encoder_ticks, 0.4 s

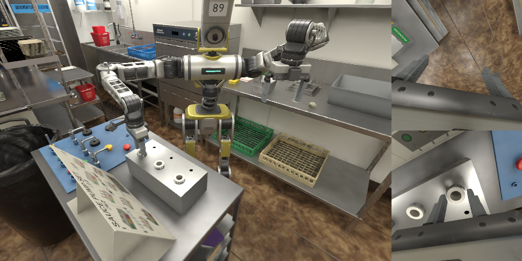R joints 97 67 -103 104 -89 83 91, 427 -332 140, 0 0 -100, -82 -58 0, 42. L joints 133 37 -113 86 123 -97 45, 452 199 372, 0 0 -100, 0 100 0, 110. Torso joints 467. Base. Camera 1055 -130 646, -83 4 -55, 5 100 0
3153,2808,878,3230,1038,2992,3089,42,3563,2468,758,3031,3448,945,2555,110,467,0,0,2048

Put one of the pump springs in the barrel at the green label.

3167,2908,896,3221,1039,3030,2954,42,3563,2468,758,3031,3448,945,2554,110,467,0,0,2048
